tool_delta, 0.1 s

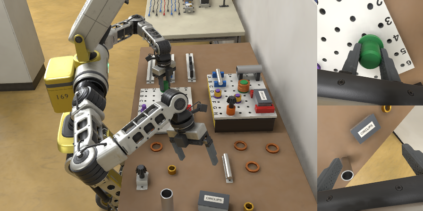R 72 752 700, 30 94 -17, 78 -34 -53, 110. L -25 906 1325, 0 100 1, 72 0 69, 33. Base. Camera 976, -4 61 79, 100 6 0

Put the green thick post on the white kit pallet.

R500500500500500500500 L446469504500499500490 B500500500
